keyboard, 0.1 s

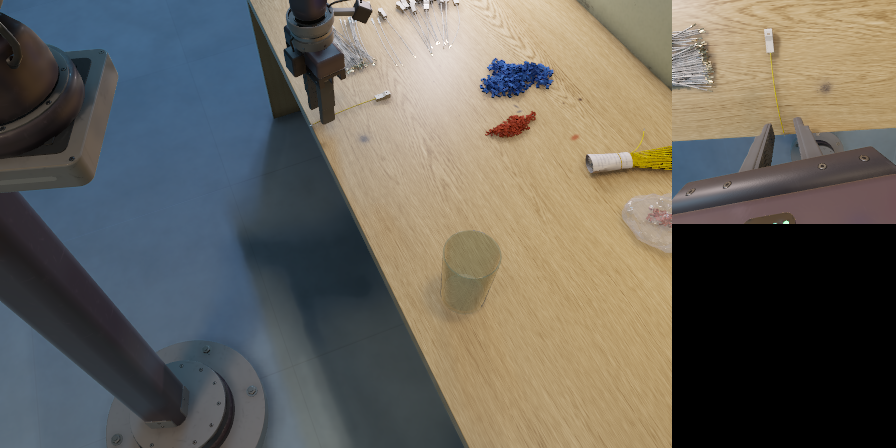R -76 711 728, 0 100 0, 50 0 -87, 31. Camera 745, -6 82 56, 100 7 0

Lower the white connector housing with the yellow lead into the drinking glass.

> f2
